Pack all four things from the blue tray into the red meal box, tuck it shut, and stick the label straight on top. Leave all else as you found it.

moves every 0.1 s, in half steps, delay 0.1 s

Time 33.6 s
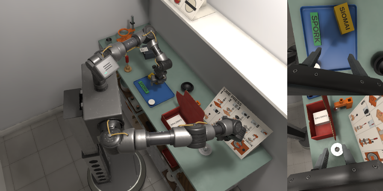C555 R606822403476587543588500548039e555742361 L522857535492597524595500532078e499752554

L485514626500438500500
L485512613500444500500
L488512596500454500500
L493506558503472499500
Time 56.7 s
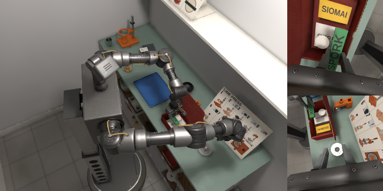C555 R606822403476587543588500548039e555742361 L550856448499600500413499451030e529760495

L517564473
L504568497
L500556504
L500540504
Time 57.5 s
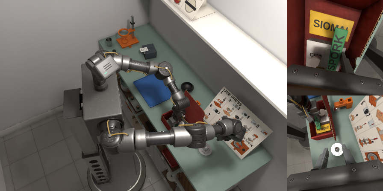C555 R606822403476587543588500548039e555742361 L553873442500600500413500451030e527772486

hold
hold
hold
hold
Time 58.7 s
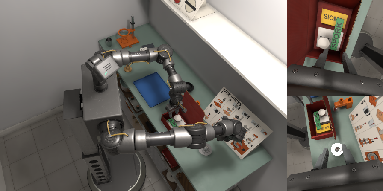C555 R606822403476587543588500548039e555742361 L546843455506599492413501451041e525753515

R496508507 L453430588480500491500
R495518509 L459432587480500491500
R494528510 L485432590481500489500
R492532514 L513434592481500489500e406468612
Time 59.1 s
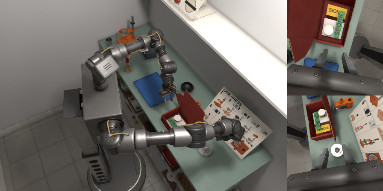C555 R606825405476587543588500548039e555744362 L539829473513597478413501451041e509747544

R491534516 L550446587480500491500e419476583
R491532516500498500500 L573460579480500491500e438490555
R495530513 L580494562486500492500e471506527
R496526511 L571520546e496518503
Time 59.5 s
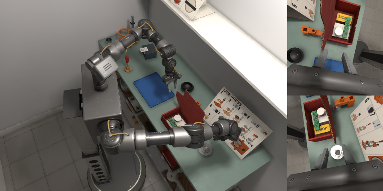C555 R604831408476587542587500549039e555749364 L551821489519592466413500451041e497744556

R497514505 L542524523498500499500e506516494
R497506501 L517510507
hold
hold
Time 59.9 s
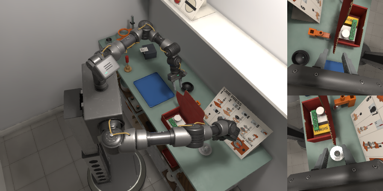C555 R603834409476587543587500549039e555750365 L557824492519592465413500451041e498746555

hold
hold
hold
R503500499
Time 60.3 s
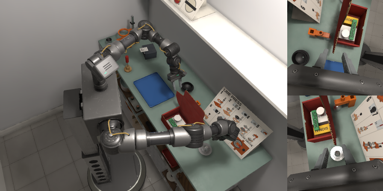C555 R603833409476587543587500549039e555750365 L557824492520592465413500451041e498746555

hold
hold
hold
hold
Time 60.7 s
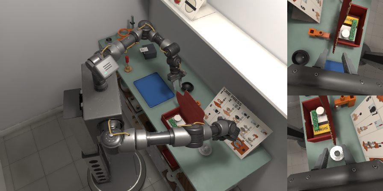C555 R603833409476587543587500549039e554750365 L557824492520592465413500451041e498746555

hold
R494500499 L494500499 B502500500
R488500498 L488500498 B506500500
R482500495 L481500497 B509500500
R482502495 L481502497 B510500500
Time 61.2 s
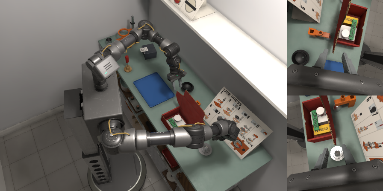C555 R603833409476587543587500549039e557748362 L556824492520592465413500451041e499746556

R482500495 L481502497 B510500500
R483498497 L484500496 B508500500
B505500500
L494498499
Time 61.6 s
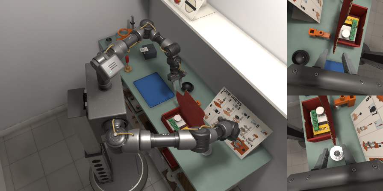C555 R604834409476587543587500549039e561746358 L557824492520592465413500451041e500746558

hold
hold
hold
hold
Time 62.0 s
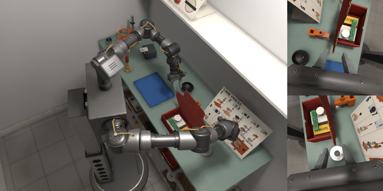C555 R604833409476587543587500549039e561746358 L556824492520592465413500451041e500746558

R494524510 L508526490
R487546523500500500497 L513550484500500500495
R484558528 L513560480
R488550525 L514550483498500499487
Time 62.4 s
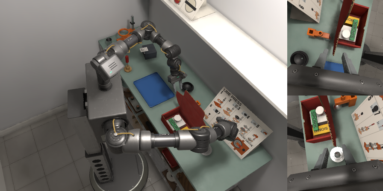C555 R602839412476587543587500549036e560752361 L558831490519592465413500451038e503751556

R489538519500500500492 L509540484
R491524511 L504528489
R494512506 L501512494
hold
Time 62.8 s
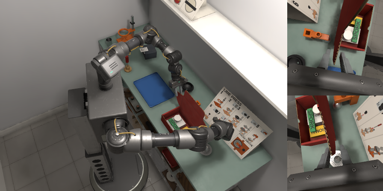C555 R600846415476587542587501549028e560756363 L560838487520591464413499451028e505755553

hold
R501498498501500498472 L500500500500500500472
hold
hold
